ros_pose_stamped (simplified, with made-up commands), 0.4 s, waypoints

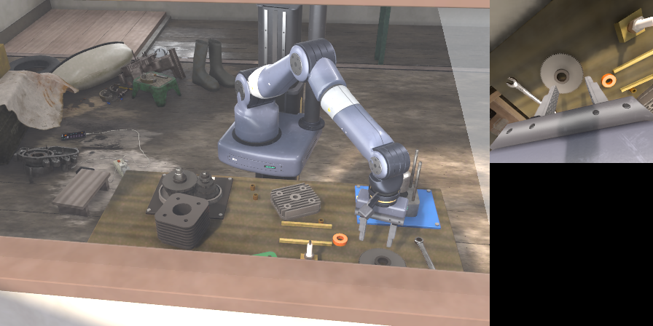R 475 463 86, 0 -1 -100, 0 -100 1, 54. Base. Camera 1474 539 961, -76 -32 -56, -37 93 -2
pose: {position: {x: 0.4751, y: 0.4629, z: 0.0860}, orientation: {x: 1.000, y: 0.001, z: -0.001, w: 0.005}}
gripper: {position: 0.0543}
base: {forward: 0.0000, left: 0.0000, turn_left: 0.000}

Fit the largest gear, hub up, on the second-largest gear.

pose: {position: {x: 0.4800, y: 0.4902, z: 0.0541}, orientation: {x: 1.000, y: 0.000, z: 0.000, w: 0.000}}
base: {forward: -0.0003, left: 0.0002, turn_left: 0.000}
